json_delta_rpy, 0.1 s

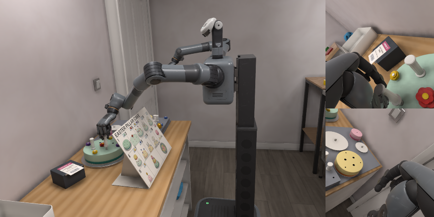R 458 -457 322, -1 0 -100, 90 43 -1, 22, tips 17 20 124, 26 73 125, 6 43 75, -13 40 67. L 650 355 148, -2 10 -99, -34 -94 -9, 3, tips 16 -32 122, 25 -59 124, 6 -45 64, -14 -42 56. Base. Camera -22 1496 671, 26 -92 -29, -96 -25 -8

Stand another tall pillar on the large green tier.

{"right": {"grip": 0.24}, "left": {"position": {"x": -0.2, "y": 0.0, "z": -4.4}, "grip": 0.00}}
